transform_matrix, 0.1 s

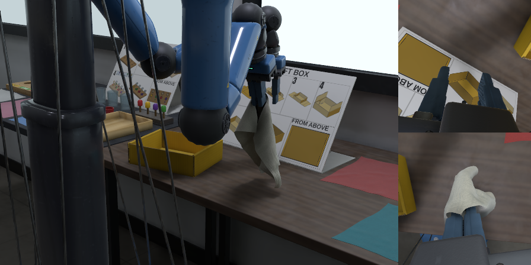R 381 -114 246, 36 9 -93, 24 -97 0, 6. L 531 -32 211, 8 2 -100, -34 94 -1, 40. Base. Camera -687 -894 553, 70 65 -29, 68 -73 1
right matrix: 0.903 0.238 0.359 0.381 0.221 -0.971 0.090 -0.114 0.370 -0.002 -0.929 0.246; gripper: 0.006
left matrix: -0.939 -0.336 0.080 0.531 -0.335 0.942 0.022 -0.032 -0.083 -0.006 -0.997 0.211; gripper: 0.040
base: 0.000 0.000 0.000

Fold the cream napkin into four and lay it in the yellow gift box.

right matrix: 0.902 0.239 0.359 0.381 0.221 -0.971 0.090 -0.114 0.370 -0.001 -0.929 0.245; gripper: 0.000
left matrix: -0.938 -0.336 0.080 0.531 -0.335 0.942 0.022 -0.032 -0.083 -0.006 -0.997 0.211
